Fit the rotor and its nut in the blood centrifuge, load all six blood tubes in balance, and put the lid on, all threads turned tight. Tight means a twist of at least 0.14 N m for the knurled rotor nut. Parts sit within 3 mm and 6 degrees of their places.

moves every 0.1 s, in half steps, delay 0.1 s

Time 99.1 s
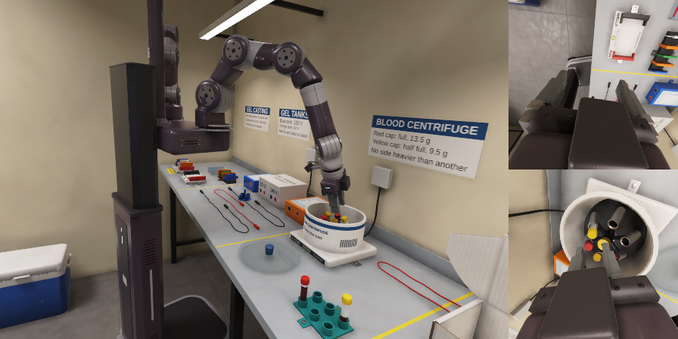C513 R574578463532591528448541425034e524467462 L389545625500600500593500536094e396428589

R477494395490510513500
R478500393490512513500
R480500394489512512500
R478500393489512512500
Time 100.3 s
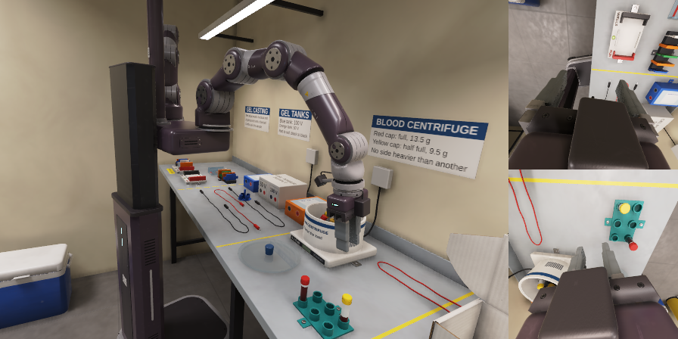C513 R559577394512599501423510437034e517473432 L389544625500600500593500536094e396428589

R479520409487512508500
R482536424488510506500
R489552454
R496556485
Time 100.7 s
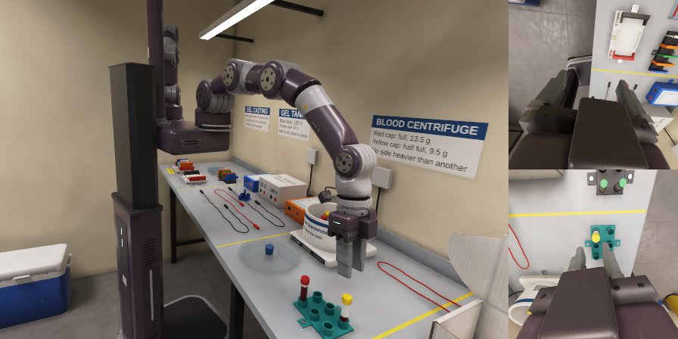C513 R555583376507600493419501442034e515485425 L389544625500600500593500536094e396428589

R500536497
R499512502
hold
hold
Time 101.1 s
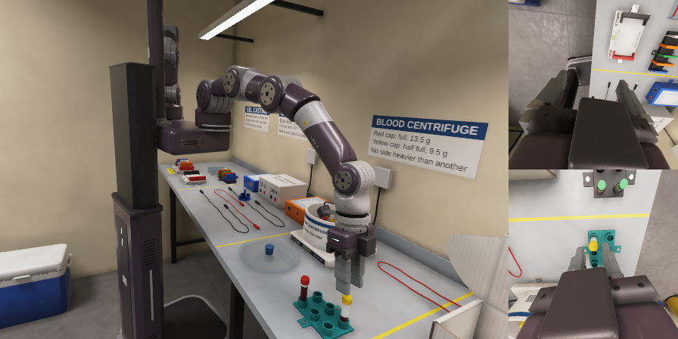C513 R554590375507599492418501442034e515493424 L389544625500600500593500536094e396428589

hold
hold
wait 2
R500496503
hold
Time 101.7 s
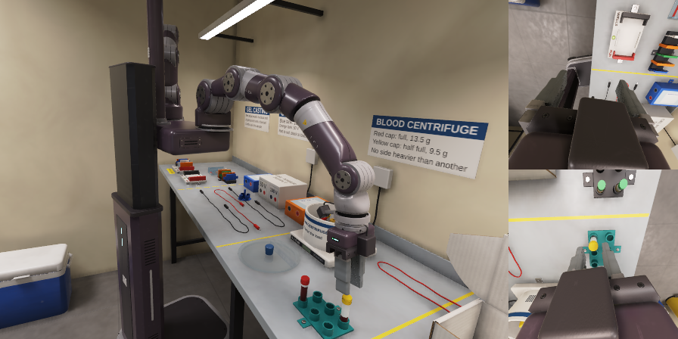C513 R554590375507599492418501442034e515493424 L389544625500600500593500536094e396428589

hold
hold
R498520503
R498540506502502501500
R499544504
